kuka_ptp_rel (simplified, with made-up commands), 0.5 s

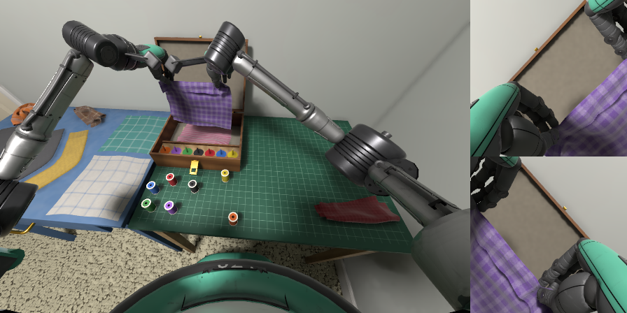R joints 68 10 -56 92 15 -80 44, 604 59 300, 38 0 -92, 90 24 37, 0, tips 15 39 125, 21 52 126, 4 50 125, -12 47 122, -28 49 109. L joints 51 45 -30 105 43 -65 17, 614 216 303, 38 -3 -93, -88 29 -37, 0, tips 16 -43 123, 21 -57 125, 5 -55 124, -13 -51 122, -28 -53 109. Torso joints 301. Base. Head 0 48. Camera 108 0 549, 61 0 -79, 0 -100 0

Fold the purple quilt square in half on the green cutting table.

R: PTP_REL {A1 -2.08, A2 0.45, A3 -0.97, A4 -0.66, A5 -1.66, A6 2.40, A7 0.78}
L: PTP_REL {A1 -2.47, A2 -0.09, A3 -0.46, A4 -0.88, A5 -0.89, A6 3.07, A7 -0.65}
